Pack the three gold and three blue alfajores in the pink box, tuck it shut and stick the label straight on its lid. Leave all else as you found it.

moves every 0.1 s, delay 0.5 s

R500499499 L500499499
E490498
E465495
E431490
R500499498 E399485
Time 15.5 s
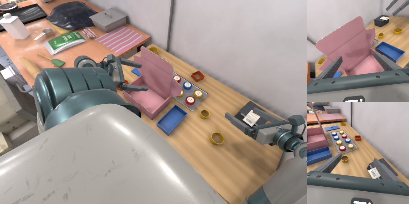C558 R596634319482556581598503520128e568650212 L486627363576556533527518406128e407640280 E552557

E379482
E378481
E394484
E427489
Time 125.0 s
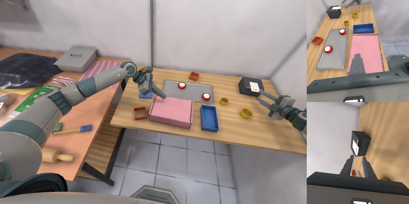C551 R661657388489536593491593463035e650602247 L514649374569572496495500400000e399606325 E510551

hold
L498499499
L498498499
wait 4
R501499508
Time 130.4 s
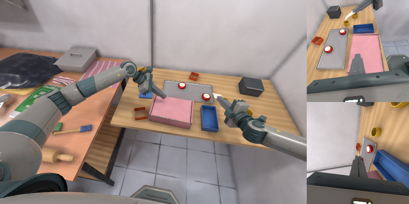C551 R586643368489535593491593464000e654592250 L514649374569572496495500400000e399606325 E510551

R429500486500499500500e456536535
R429500487e451536534
R429500487e447536532
R434500488e447533529
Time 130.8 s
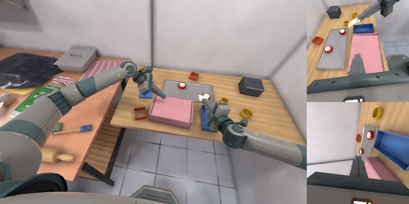C551 R561643363488534593491593465000e644605262 L514649374569572496495500400000e400606325 E510551

R444500489e453527523
R460500492e465519516
R477499495501499500500e480510509
R490499497
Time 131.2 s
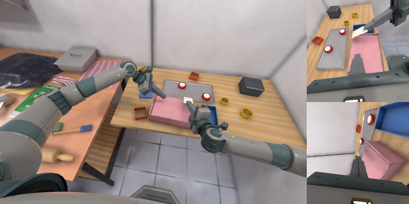C551 R542643359487534593492593465000e633614270 L514649374569572496495500400000e400606325 E510551

hold
hold
hold
R499507498 L502500498502500500500
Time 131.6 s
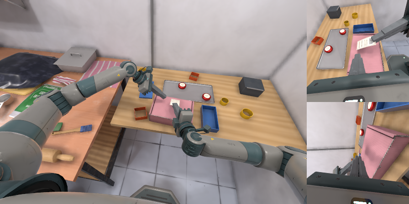C551 R525643356487534593492593465000e618623277 L514649374569572496495500400000e400606325 E510551

R498516498500501500500 L505502497503500499500
R498524498 L511505495
R499527498 L518508494502500499500
R500526498500501500500 L525511493
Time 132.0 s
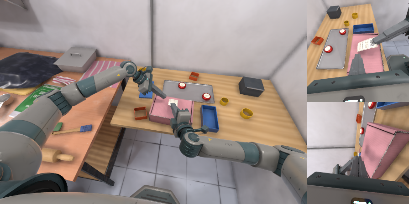C551 R523643356487533593492593465000e616624278 L514649374569572496495500400000e400605325 E510551

R500524498 L529513492
R500519499e498503497 L529514492
R500513499 L526514493
L519512494
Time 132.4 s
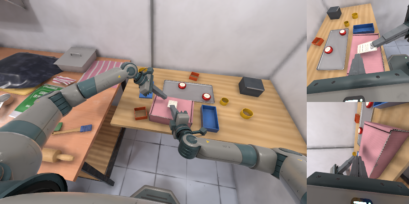C551 R523648356487533593492593465000e615626277 L516650374570571498494503400000e400606325 E510551

L512511496
L506508497
L502506498
R500497499
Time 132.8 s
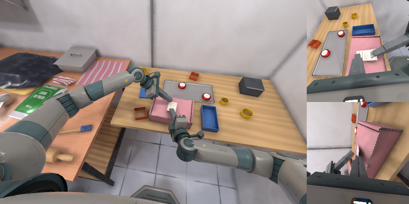C551 R523656356488533593491593465000e613629274 L525654372570571498494503400000e406609325 E510551

R500495499500500500513
R500494497
R499494494
R497492486
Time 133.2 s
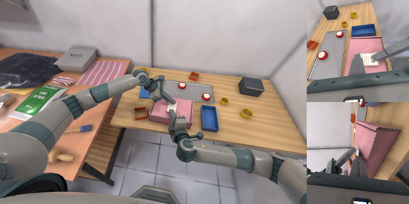C551 R523657356488534593491593465000e613629274 L529658371570571498494503400000e410612325 E510551

R495489478 L500501499
R492486469 L500498499
R492482465 L500494498
R500479476502502499500e498504496 L498491491
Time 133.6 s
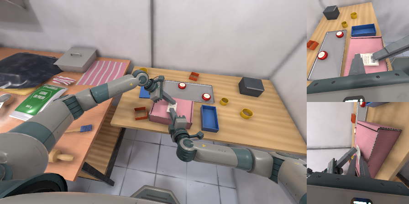C551 R523656356488534593491593465013e614629274 L529658371570571499494503400000e410612325 E510551

R512477490504504499511e503498500 L496489484500500500534
R526475504506507498500e508493502 L494493476
R536475511506510498518e512491500 L494499473
R543475513506511498500e514490499 L495505478
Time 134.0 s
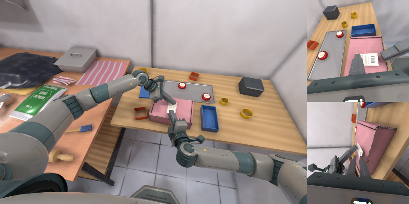C551 R521653349488534593491593465013e613630273 L529658371570571498495503400000e410612325 E510551

R546476513506512498517e515490498 L497507486
R546478512505512498500e515490498 L499508492
R546480511505512498511e514490497 L500507496
R542482509504511498500e513491497
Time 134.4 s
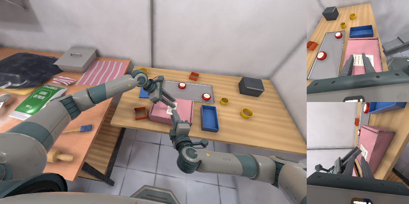C551 R525646346492530595491595469038e614631271 L528656366570571499495503400034e408611325 E510551

R537485506504510498500e511492497
R525489503502507499500 L500498499
L498492499500500501506
R505497500 L493480501
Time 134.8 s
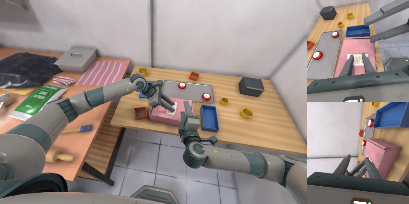C551 R539639350505525597490596476069e618628271 L527658362570571499495503400034e405613322 E510551

L485467504501500500516
L473457508
L463452511500500500515
L456451514
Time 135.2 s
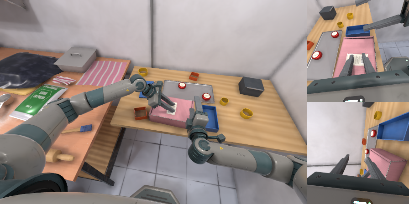C551 R550634353515521597489597480069e622625270 L527658362570571498495503400034e405614322 E510551

L453454515
L458462512500501500500
L467472508
L480483504
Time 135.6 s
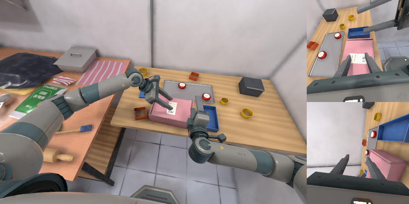C551 R551634353516521596489597480069e623625270 L522649363570571499495504400068e401610323 E510551

hold
hold
hold
R500499499 L500499499
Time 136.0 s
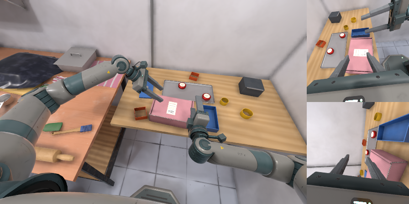C551 R551634353516521596489597480069e623625270 L508635368570572499495504400070e391601323 E510551

hold
hold
hold
L501499499
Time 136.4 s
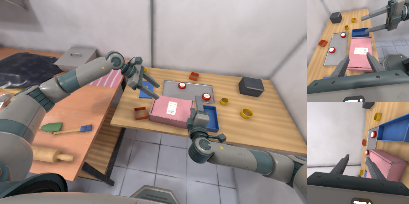C551 R551634353516521596489597480069e623625270 L504632369570571498494503400070e387598323 E510551

hold
hold
hold
hold
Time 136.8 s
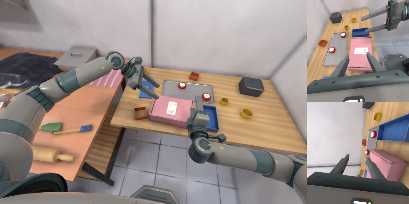C551 R551634353516521596489597480069e623625270 L504632369570571498494503400070e387598323 E510551

hold
hold
hold
hold
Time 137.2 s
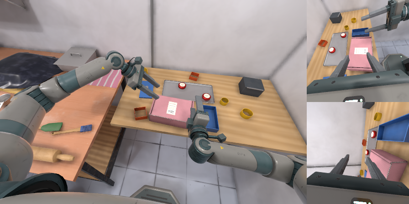C551 R551634353516521596489597480069e623625270 L504632369570571498494503400070e387598323 E510551

done
